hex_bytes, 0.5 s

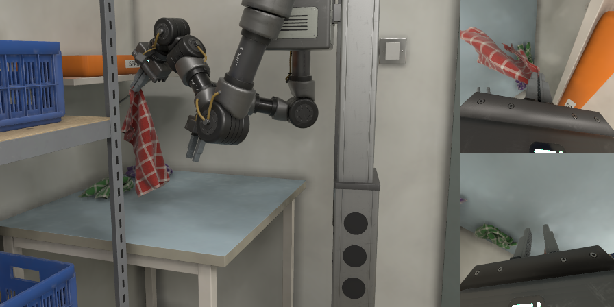R -122 314 1668, -32 95 -2, 63 20 -75, 24. L -269 83 1530, -56 70 44, -59 -71 39, 2. Base. Camera 1236, 0 18 98, 100 1 0

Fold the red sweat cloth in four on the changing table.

9EF7288D07FC896842C8580D76787488B7FC7F1F8A800800800
